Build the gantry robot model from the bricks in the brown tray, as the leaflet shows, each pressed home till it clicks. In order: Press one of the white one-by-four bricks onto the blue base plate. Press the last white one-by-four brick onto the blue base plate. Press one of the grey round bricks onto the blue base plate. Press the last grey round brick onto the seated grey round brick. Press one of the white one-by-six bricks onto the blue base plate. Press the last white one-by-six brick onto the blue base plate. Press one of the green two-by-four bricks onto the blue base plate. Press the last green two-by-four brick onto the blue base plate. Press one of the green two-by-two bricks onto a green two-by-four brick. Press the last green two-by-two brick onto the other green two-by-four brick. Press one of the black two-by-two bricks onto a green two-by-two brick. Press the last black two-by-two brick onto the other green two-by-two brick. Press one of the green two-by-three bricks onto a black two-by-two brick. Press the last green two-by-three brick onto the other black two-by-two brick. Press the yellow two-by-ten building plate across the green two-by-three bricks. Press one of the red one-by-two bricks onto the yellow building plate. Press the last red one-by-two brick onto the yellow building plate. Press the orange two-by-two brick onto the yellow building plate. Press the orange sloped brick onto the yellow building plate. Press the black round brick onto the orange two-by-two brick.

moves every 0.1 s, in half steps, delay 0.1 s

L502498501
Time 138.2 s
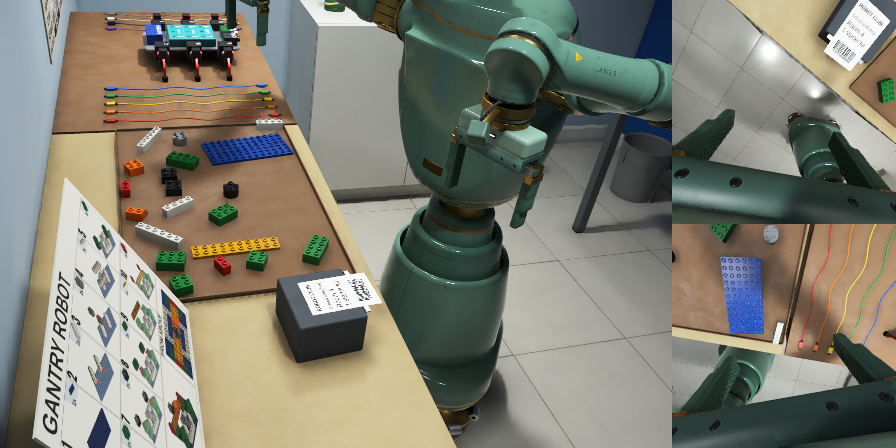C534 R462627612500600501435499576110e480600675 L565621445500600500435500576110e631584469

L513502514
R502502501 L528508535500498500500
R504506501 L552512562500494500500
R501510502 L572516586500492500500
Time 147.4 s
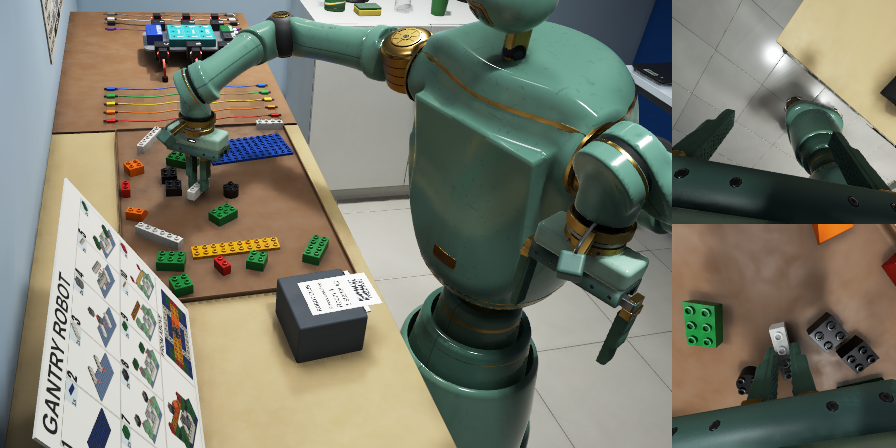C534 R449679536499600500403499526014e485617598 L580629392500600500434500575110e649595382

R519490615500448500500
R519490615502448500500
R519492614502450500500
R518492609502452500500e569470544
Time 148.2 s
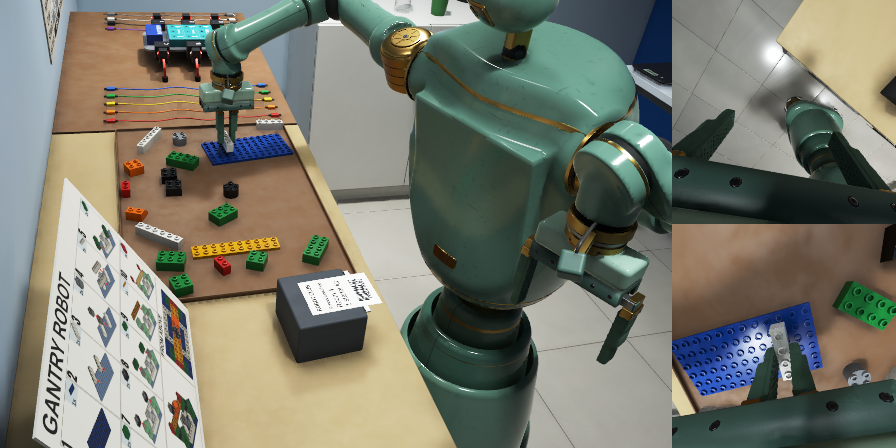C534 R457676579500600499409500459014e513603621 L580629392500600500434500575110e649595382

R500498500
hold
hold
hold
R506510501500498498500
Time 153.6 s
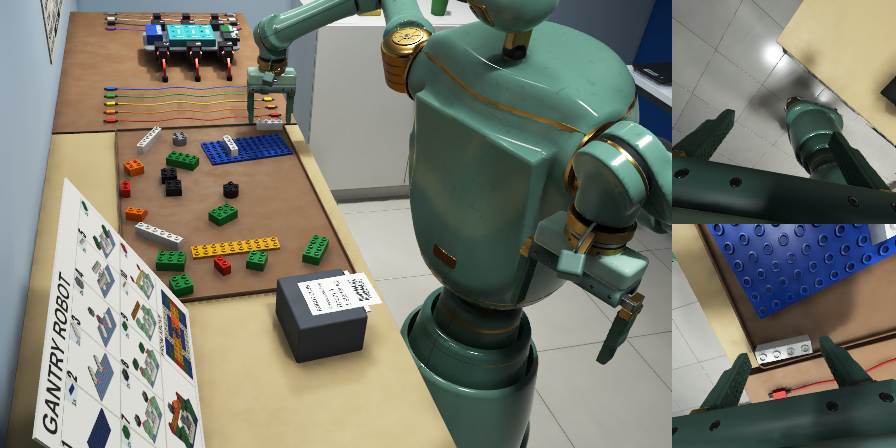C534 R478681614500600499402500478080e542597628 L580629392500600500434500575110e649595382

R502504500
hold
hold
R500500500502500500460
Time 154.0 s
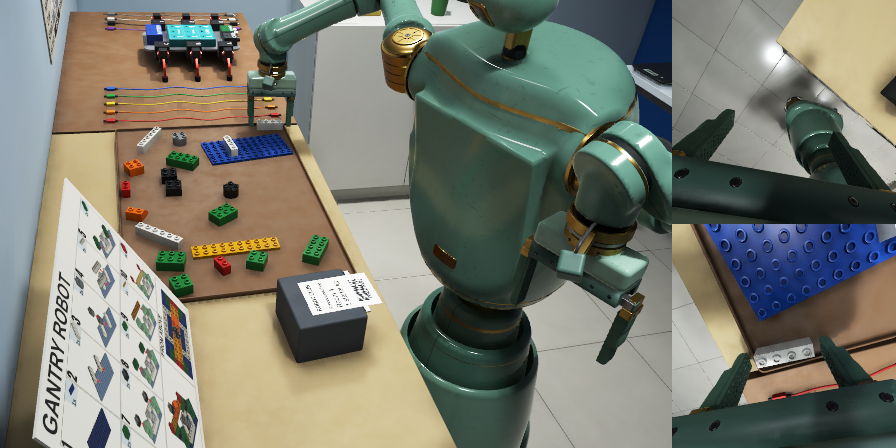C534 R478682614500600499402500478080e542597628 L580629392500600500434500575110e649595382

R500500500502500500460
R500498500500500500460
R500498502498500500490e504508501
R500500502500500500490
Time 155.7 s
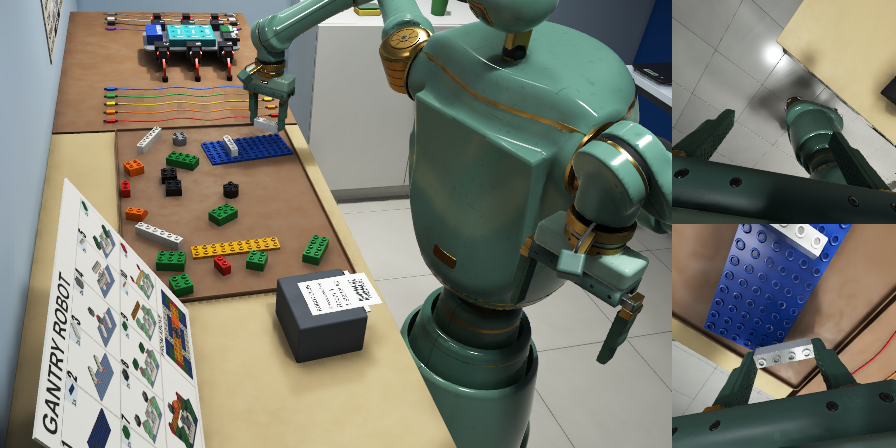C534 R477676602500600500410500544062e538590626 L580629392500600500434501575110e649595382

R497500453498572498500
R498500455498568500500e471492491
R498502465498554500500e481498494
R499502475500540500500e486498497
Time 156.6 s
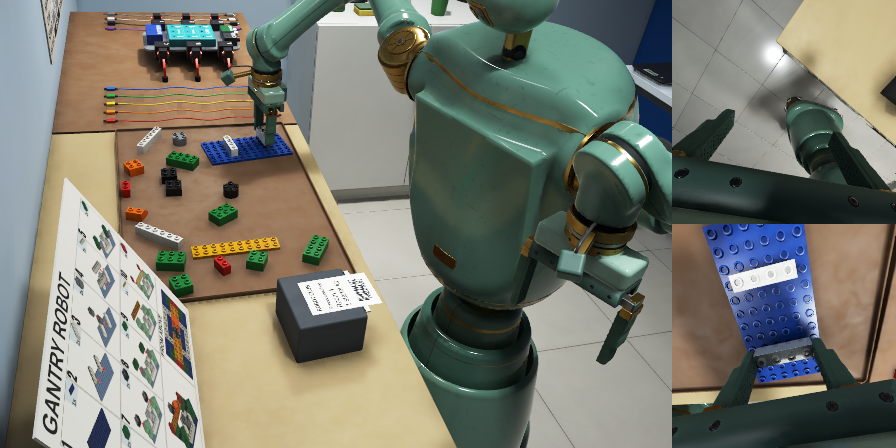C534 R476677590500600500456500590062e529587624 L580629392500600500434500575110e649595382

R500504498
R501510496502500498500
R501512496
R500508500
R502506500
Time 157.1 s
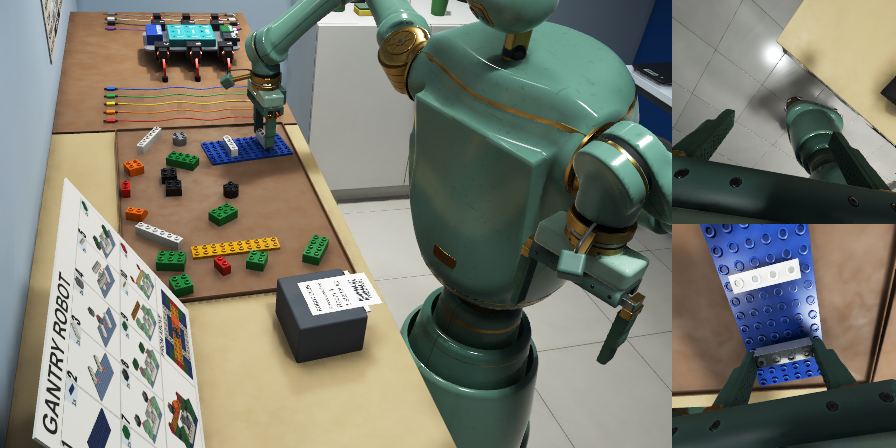C534 R476678589501600501456499590062e527587623 L580629392500600500434500575110e649595382

R502506500
R500508500
R500512500
R500520500
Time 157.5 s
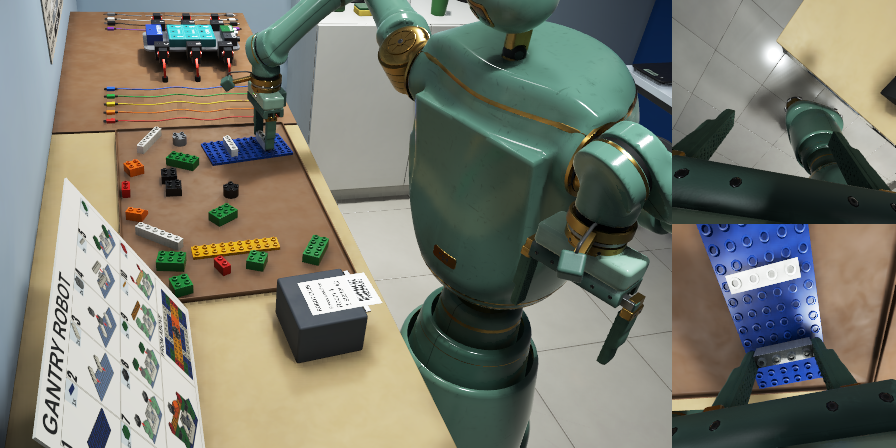C534 R477679589501600501456499590062e527588623 L580629392500600500434500575110e649595382

R500524500
R502522500
R502520502
R502512500
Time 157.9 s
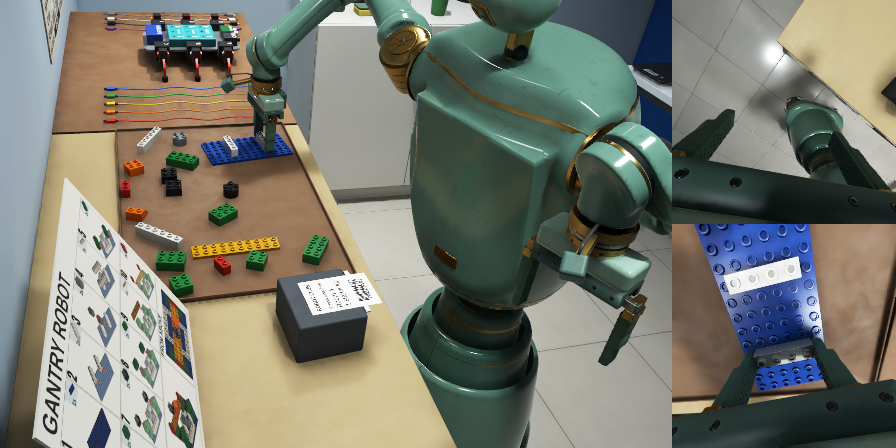C534 R477681589500600501456499590063e526588623 L581629391500600500434500575110e649595382

R500506500
R500504500
hold
hold
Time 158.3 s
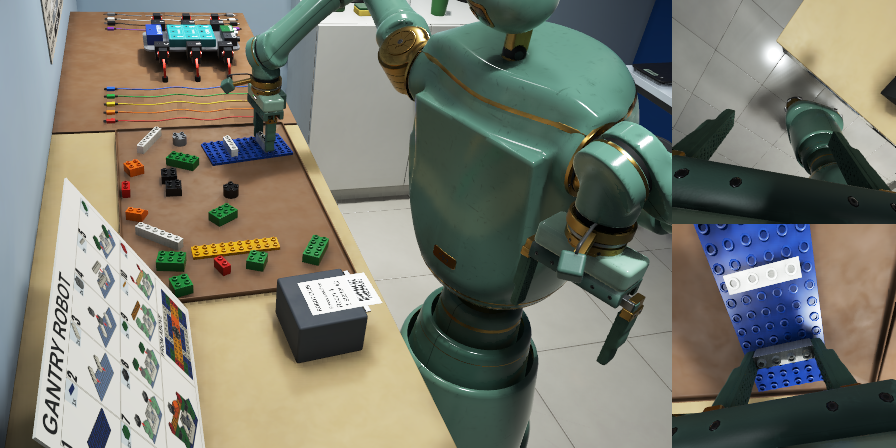C534 R477681589500600501456499590062e526588623 L580629392500600500434500575110e649595382

R500500500500500500500
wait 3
R500500500500500500514
R500500500500500500508
hold
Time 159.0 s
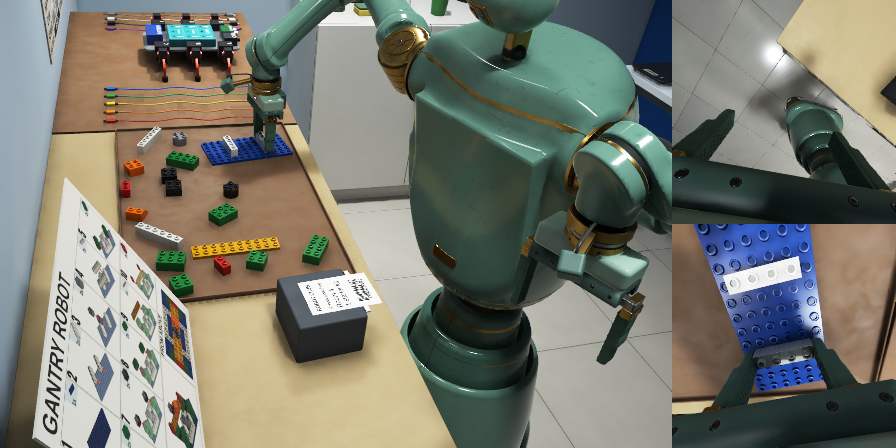C534 R476681589500600501456499590076e526588623 L580629392500600500434500575110e649595382

hold
R502486500
R502456502500500498500
R494442501
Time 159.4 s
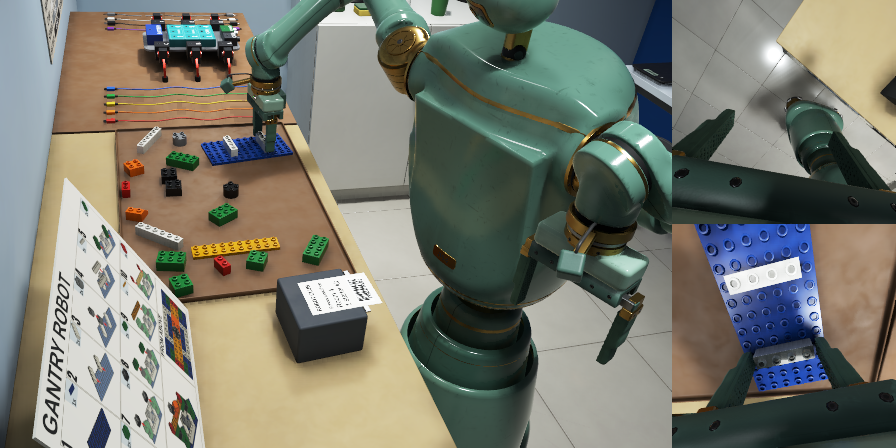C534 R477679589501600501456499590070e528586623 L580629392500600500434500575110e649595382

R472464499
R442492495498500500477
R412504494e436542492
R391502494500498502500e425554486
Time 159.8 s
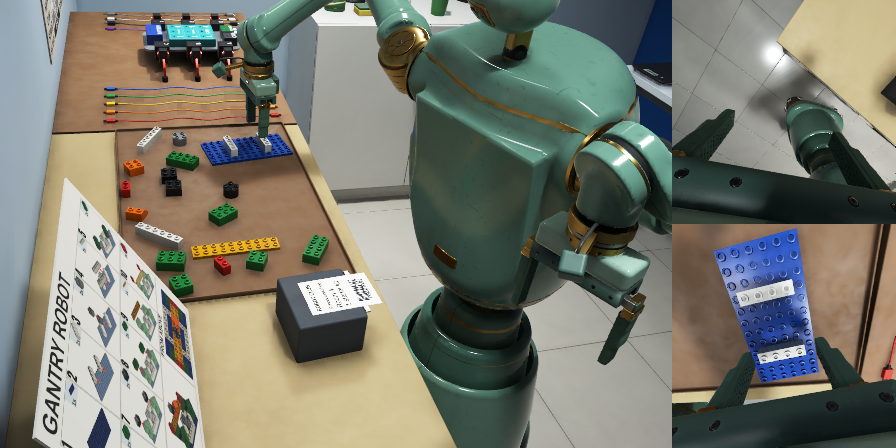C534 R470672589501600501456500590069e524586622 L580629392500600500434500575110e649595382

R383502492500498502500e417560476
R383504492500498502500e422562471
R383506492e421572463
R393508494
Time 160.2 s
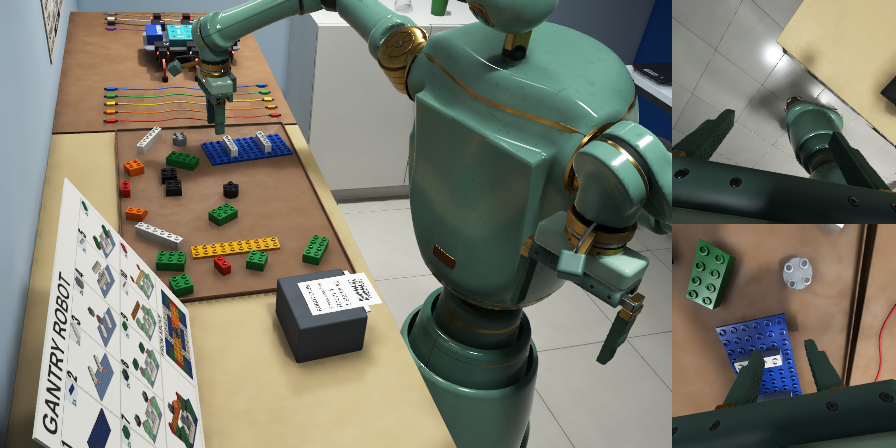C534 R446673587501600500455501589047e508599618 L580629392500600500434500575110e649595382

R416508494
R446506496501500504500
R474500499
hold
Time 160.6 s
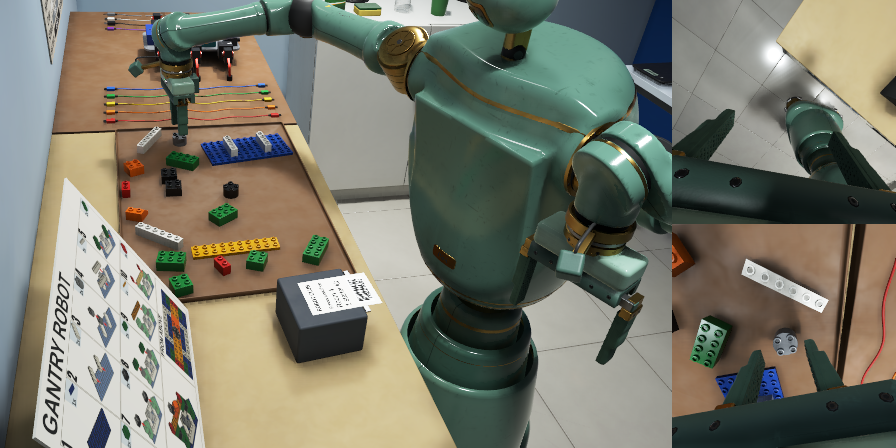C534 R428675586501600500454501589047e495611609 L580629392500600500434500575110e649595382

hold
R500500500500500500500
hold
hold
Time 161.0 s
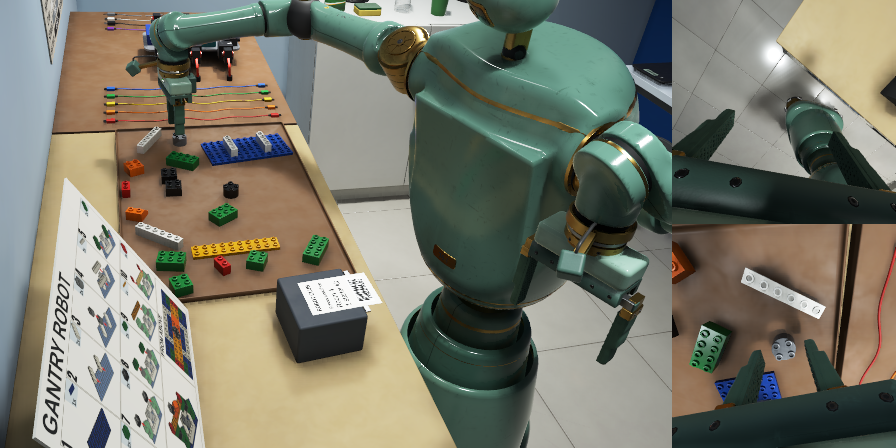C534 R427674586500600500454500589047e494612609 L580629392500600500434500575110e649595382

R507512503500498500500
R513524505
R510528502
R504526501
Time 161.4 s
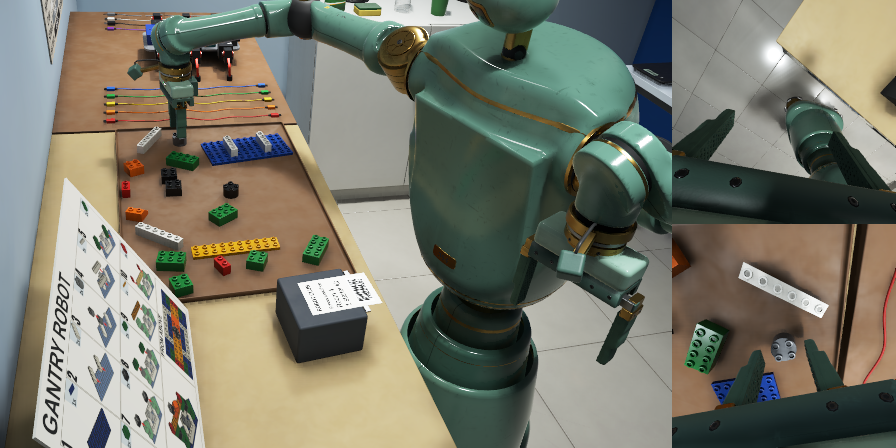C534 R428677586500600500454500589047e495611609 L580629392500600500434500575110e649595382

R500518500
R500508500
R502502500
hold
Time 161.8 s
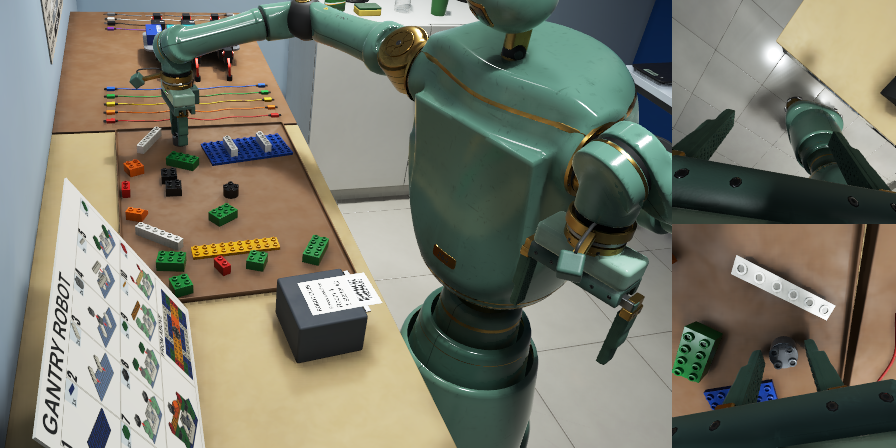C534 R428681586500600500454500589047e495612609 L580629392500600500434500575110e649595382

hold
R500500500500500500460
R500500500500500500460
R500500500500500500460
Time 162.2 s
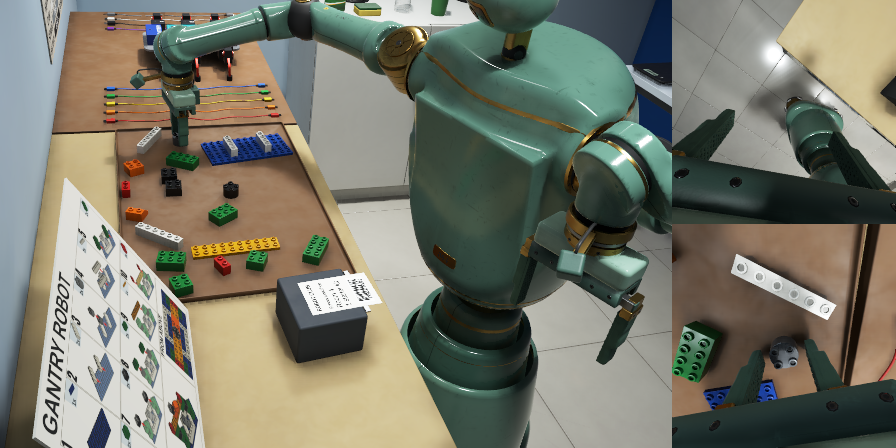C534 R428681586500600500454500589030e495612609 L580629392500600500434500575110e649595382

hold
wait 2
R502486502
R506472501
R525466499
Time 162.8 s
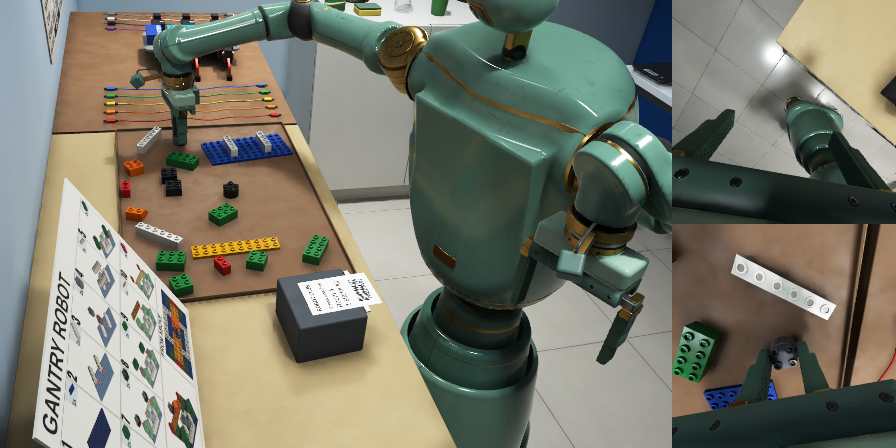C534 R428681587500600500454500589030e495612609 L580629392500600500434500575110e649595382

R551466497
R584470497500502500500
R609476496
R623482495498502498500
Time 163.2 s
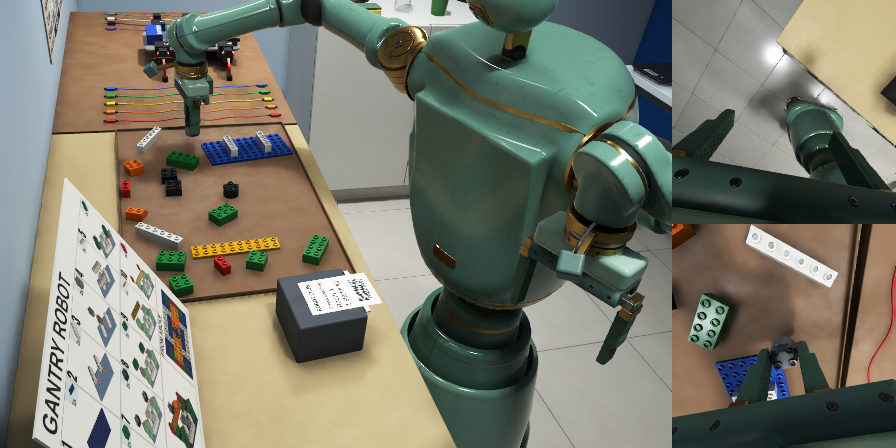C534 R439674586499600501454499589030e503603615 L580629392501600500434501575110e649595382

R621486496498502498500e580438527
R596494496498502498500e566458518
R570504497498502498500e545474510
R537522499
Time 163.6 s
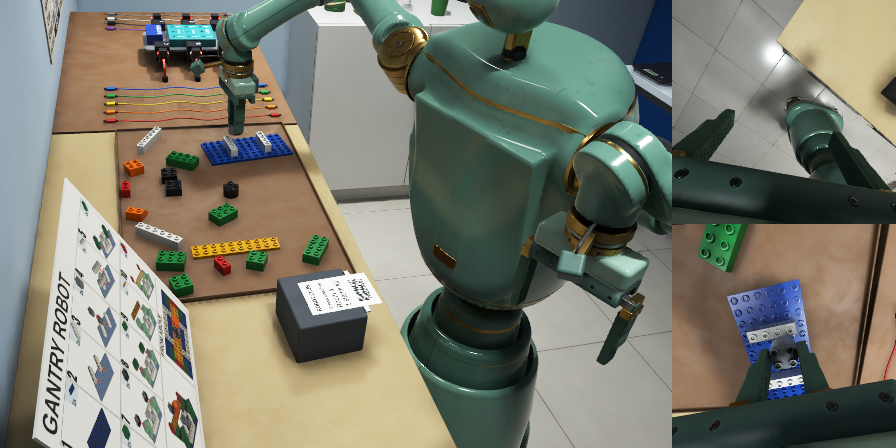C534 R463671585499600500456499590030e519590621 L580629392500600500434500575110e649595382

R514536501
R502526500
R500508500
hold
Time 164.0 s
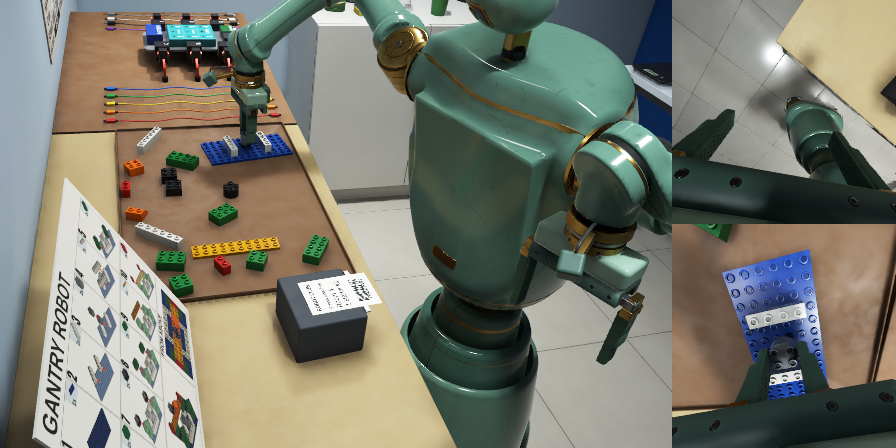C534 R467676585500600500456500590030e520589622 L580629392501600500434501575110e649595382

hold
R500506500
R500512500500500498500
R500510500
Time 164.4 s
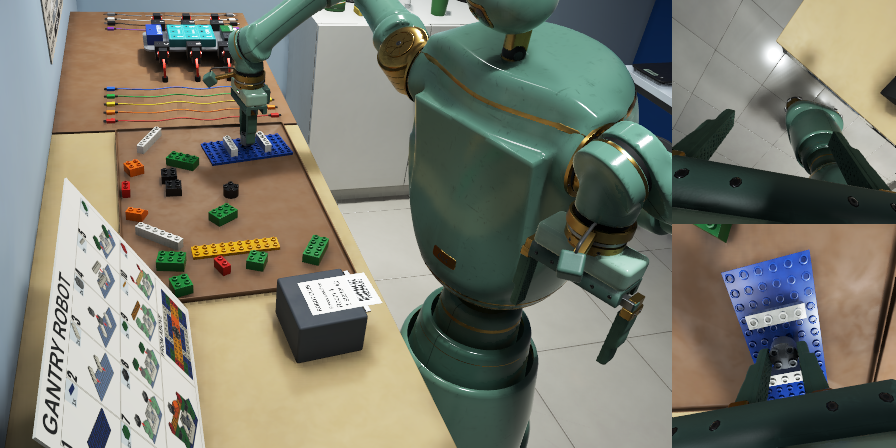C534 R467677585500600500456500590030e519590621 L580629392500600500434500575110e649595382

R500506500
R500506500
R502508500
R502510500
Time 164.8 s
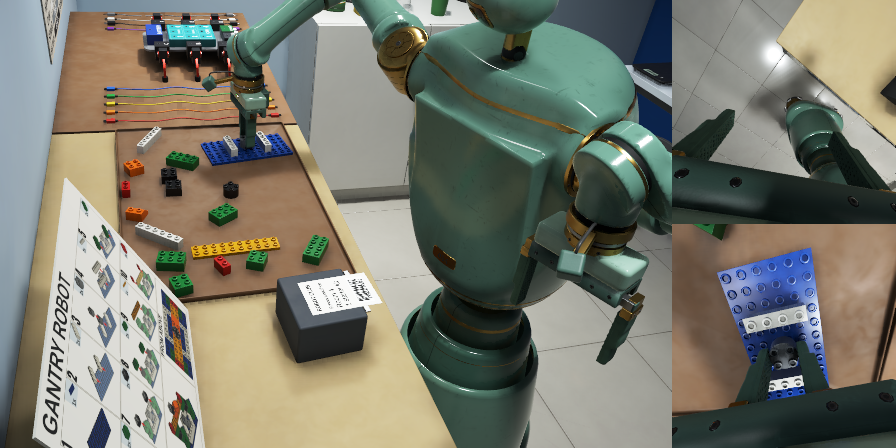C534 R467679585501600500456500590030e519590621 L580629392500600500434500575110e649595382

R502512500
R502520500
R502522500
R502522500
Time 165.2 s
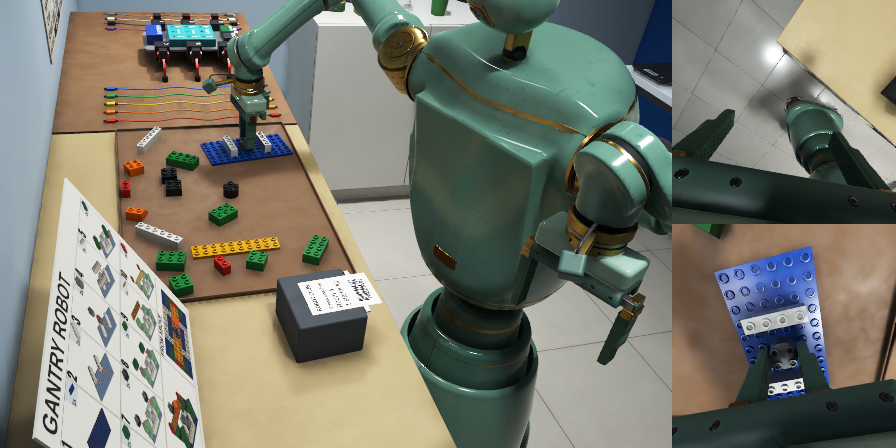C534 R467680585500600500456500590030e518591621 L580629392500600500434500575110e649595382

R502520500500500498500
R502512500
R502506500
R502504500
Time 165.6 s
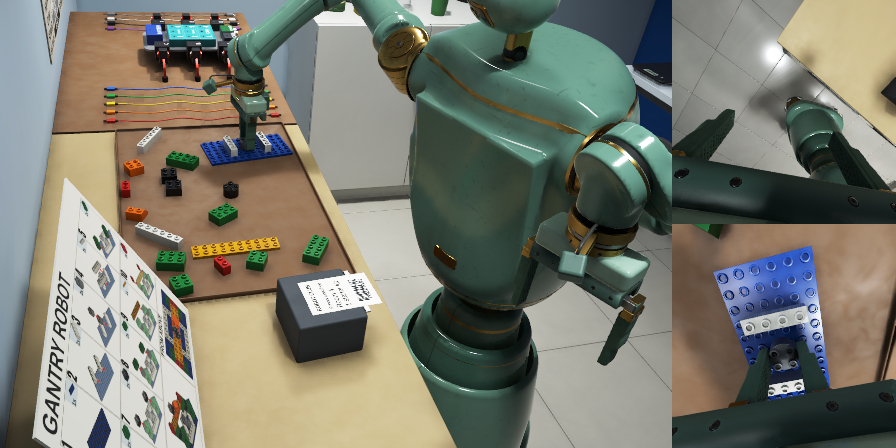C534 R467680585500600500456500590030e518591621 L580629392500600500434500575110e649595382

hold
hold
R500500500500500500500
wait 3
R500500500500500500514
R500500500500500500509
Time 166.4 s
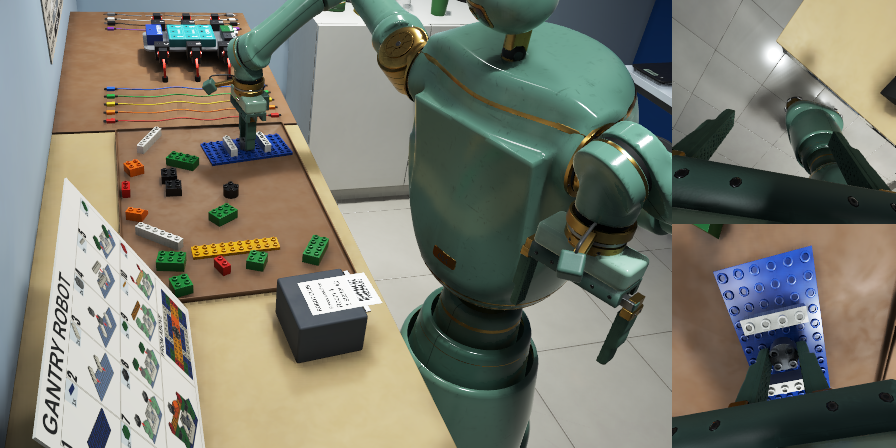C534 R467680585500600501456500590030e518591621 L580629392500600500434500575110e649595382

hold
hold
R502488500
R502462500500500498500
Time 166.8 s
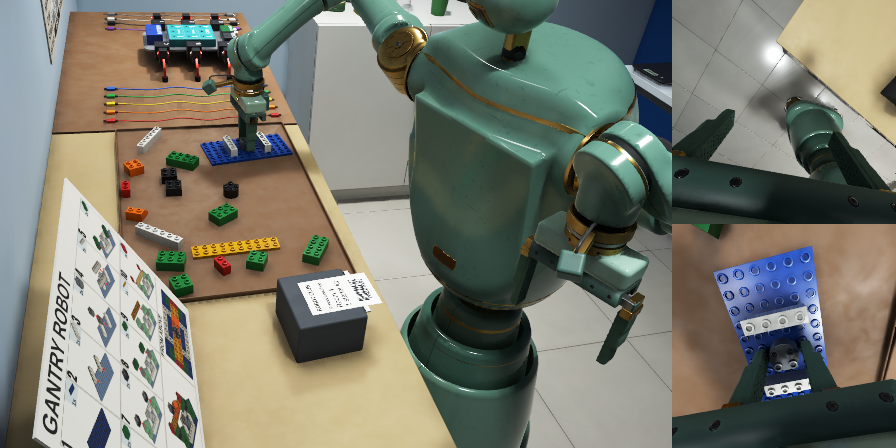C534 R467681585500600501456500590039e518591621 L580629392500600500434500575110e649595382

R500452492500496498500
R495470471498490500500
R488492443498480500509
R480502411500468500500
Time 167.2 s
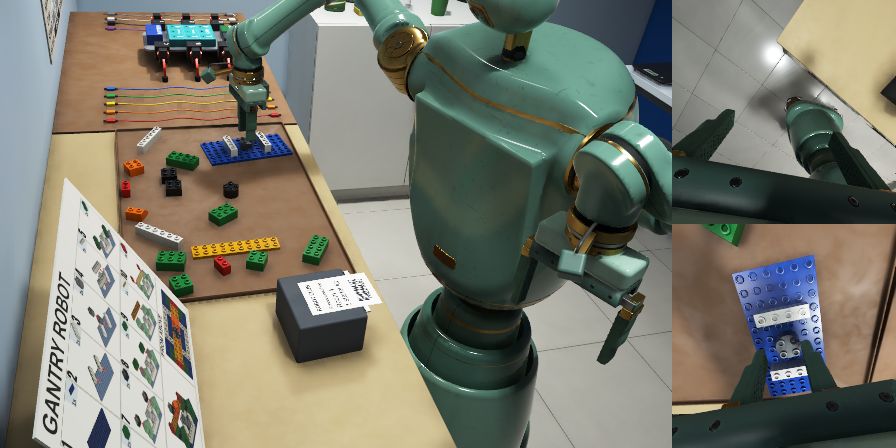C534 R467673582500600500453500588039e519589621 L580629392500600500434500575110e649595382

R476502390500462500500
R475500381500460500500
R476500379500458500500
R476500379498458500500
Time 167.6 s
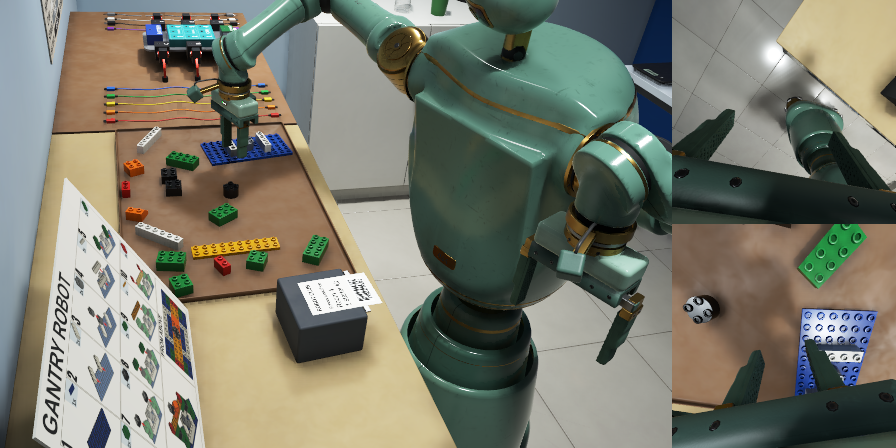C534 R462673560501600501432500573048e504601615 L580629392500600500434501575110e649595382

R475500381498458500500
R475500381500458502500e428584409
R475500381500458502500
R476500379500458502500
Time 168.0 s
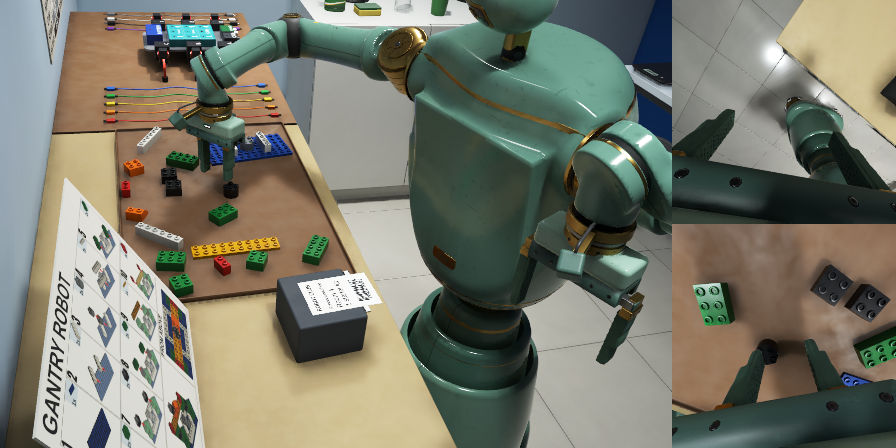C534 R456674535501600500412501547048e487622599 L580629392500600500434501575110e649595382

R475500381500458502500
R475500381500458502500
R473500381498458502500
R473502381498458502500
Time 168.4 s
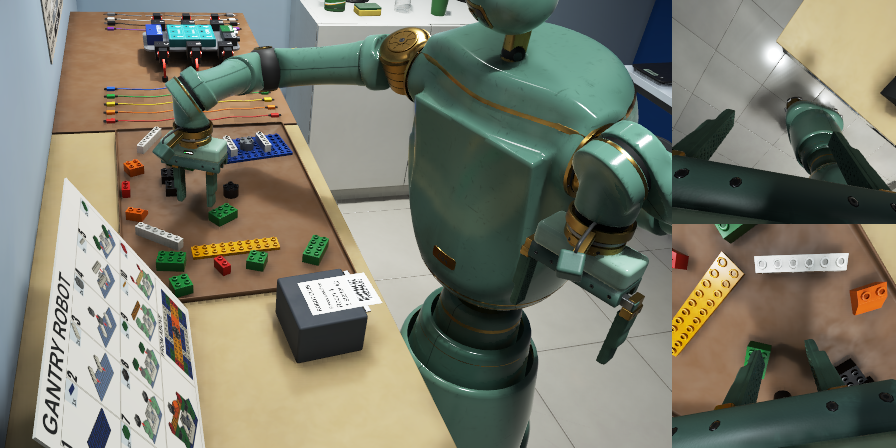C534 R450674508501600500402501518048e475632574 L580629392500600500434501575110e649595382

R475502383500458502500
R475500381500458502500
R475500383499460504500
R475502383497460504500
